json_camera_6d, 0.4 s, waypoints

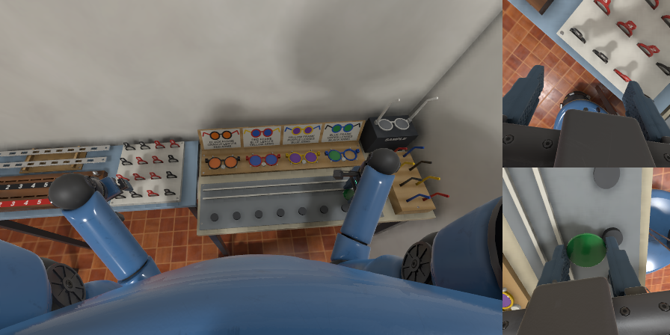R 349 92 798, 0 48 88, 7 88 -47, 45. L -420 86 686, -22 17 96, 81 -51 28, 94. Base. Camera 801, 0 -47 -88
{"right": {"position": [0.349, 0.092, 0.798], "rotation": [0.997, -0.063, 0.034, 0.071, 0.878, -0.474], "gripper": 0.045}, "left": {"position": [-0.420, 0.086, 0.686], "rotation": [-0.538, -0.843, 0.022, 0.813, -0.512, 0.276], "gripper": 0.094}, "base": [0.000, 0.000, 0.000]}

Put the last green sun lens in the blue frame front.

{"right": {"position": [0.390, -0.032, 0.865], "rotation": [0.997, -0.063, 0.034, 0.071, 0.879, -0.472], "gripper": 0.041}, "left": {"position": [-0.420, 0.086, 0.687], "rotation": [-0.538, -0.843, 0.022, 0.813, -0.512, 0.276], "gripper": 0.094}, "base": [0.000, 0.000, 0.000]}
